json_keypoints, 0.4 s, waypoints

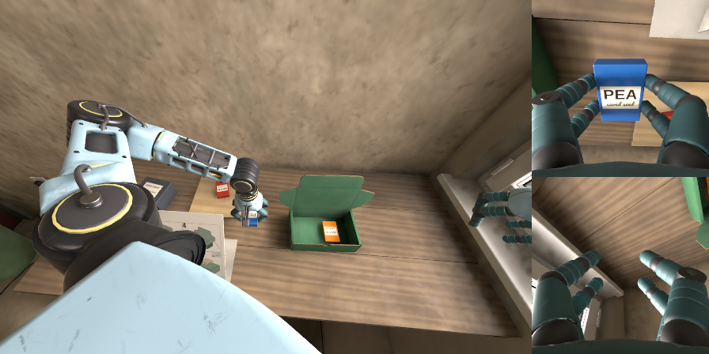R 584 -206 310, 21 2 -98, -6 100 1, 44, tips 19 -30 131, 19 30 131, -19 30 131, -19 -30 131. L 333 304 112, 5 5 -100, -61 79 0, 47, tips 19 31 131, 19 -31 131, -19 -31 131, -19 32 131. Base. Head 40 50. Camera 112 51 705, 49 41 -77, 64 -77 0
{"right": {"points": [559.1, -207.9, 427.7, 586.2, -237.7, 310.2, 582.6, -174.1, 310.5], "thumb": [18.6, -30.1, 131.4], "index": [18.6, 29.7, 131.2], "middle": [-18.6, 30.1, 130.8], "ring": [-18.6, -30.0, 131.0]}, "left": {"points": [326.9, 298.4, 232.0, 312.8, 330.2, 112.4, 353.4, 277.6, 112.1], "thumb": [18.6, 31.3, 130.7], "index": [18.6, -31.4, 130.6], "middle": [-18.6, -30.9, 130.8], "ring": [-18.6, 31.8, 130.9]}, "base": [0.0, 0.0, 0.000], "head": [0.697, 0.873]}

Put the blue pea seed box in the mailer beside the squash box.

{"right": {"points": [559.9, -208.7, 427.2, 587.0, -238.4, 309.6, 583.3, -174.2, 310.1], "thumb": [18.6, -30.4, 131.5], "index": [18.6, 30.6, 131.2], "middle": [-18.6, 29.6, 130.9], "ring": [-18.6, -30.4, 131.0]}, "left": {"points": [421.5, 156.4, 225.8, 412.1, 181.7, 106.1, 444.2, 141.2, 106.1], "thumb": [18.6, 23.4, 128.9], "index": [18.6, -19.3, 128.0], "middle": [-18.6, -18.3, 128.1], "ring": [-18.6, 18.0, 128.0]}, "base": [-0.1, -0.2, 0.000], "head": [0.695, 0.873]}
